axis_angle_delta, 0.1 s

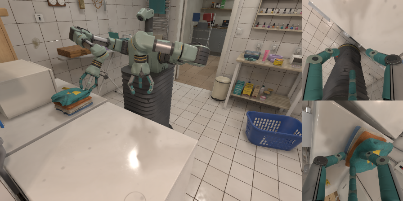R 527 -125 928, 58 -7 -81, 80 -10 59, 41, tips 0 -29 147, 24 14 147, -24 14 147. L 453 246 1000, 0 0 -100, 94 -34 0, 74, tips 0 45 146, 39 -22 147, -39 -23 146. Base. Camera 1040 688 1368, -72 -46 -51, -55 83 2

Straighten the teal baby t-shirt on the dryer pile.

right position: -1.5 0.0 1.0; rotation: 0.17 0.96 -0.24 4.1; gripper: 5.0; thumb: 0.0 -0.4 0.0; index: 0.4 0.3 0.0; middle: -0.4 0.3 0.0
left gripper: 7.4; thumb: 0.0 0.1 0.1; index: 0.0 0.0 0.0; middle: 0.0 0.0 0.0
base: 0.0 0.0 0.0
